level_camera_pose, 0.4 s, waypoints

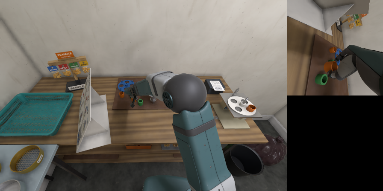R -69 632 588, 23 93 29, -78 0 63, 19, tips 15 23 124, 15 69 125, 6 44 64. Base. Camera 729, 0 72 69, 100 0 0
R483658397523593529422500563019t500500500i500500500m500500500 B500500500

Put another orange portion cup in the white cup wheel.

R510636387527593525432500573004t501510498i501490498
